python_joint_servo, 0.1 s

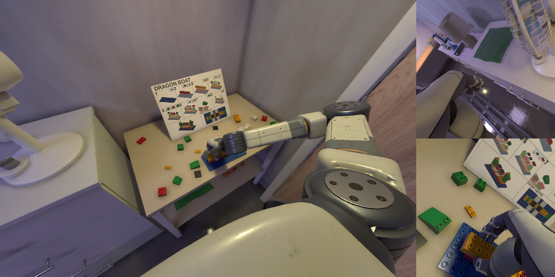R joints 66 70 -96 131 26 -64 81, 444 -252 46, 0 0 -100, 100 -2 0, 27, tips 15 25 124, 24 68 125, 6 68 125, -10 43 56, -22 42 51. L joints -4 143 56 115 124 -115 112, 323 242 522, -5 4 -100, -45 -89 -2, 96, tips 15 12 123, 21 -106 124, 4 -106 125, -13 -107 122, -28 -104 102. Torso joints 631. Base. Head -29 48. Camera 118 -38 601, 58 -33 -74, -49 -87 0
right.servo_j([1.151, 1.213, -1.675, 2.286, 0.453, -1.111, 1.413])
right.gripper.move(0.027)
right.move_thumb(0.015, 0.025, 0.124)
right.move_index(0.024, 0.068, 0.125)
right.move_middle(0.006, 0.068, 0.125)
right.move_ring(-0.010, 0.043, 0.056)
right.move_little(-0.022, 0.042, 0.051)
left.servo_j([-0.069, 2.500, 0.976, 2.005, 2.157, -2.012, 1.951])
left.gripper.move(0.096)
left.move_thumb(0.015, 0.012, 0.123)
left.move_index(0.021, -0.106, 0.124)
left.move_middle(0.004, -0.106, 0.125)
left.move_ring(-0.013, -0.107, 0.122)
left.move_little(-0.028, -0.104, 0.102)
torso.move(0.631)
base.move(0.000, 0.000, 0.000)
head.move(-0.511, 0.840)

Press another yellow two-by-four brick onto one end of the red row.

right.servo_j([1.152, 1.215, -1.675, 2.287, 0.459, -1.113, 1.410])
right.gripper.move(0.034)
right.move_thumb(0.015, 0.021, 0.124)
right.move_index(0.024, 0.073, 0.125)
right.move_middle(0.005, 0.073, 0.125)
right.move_ring(-0.011, 0.042, 0.056)
right.move_little(-0.021, 0.041, 0.052)
head.move(-0.509, 0.840)
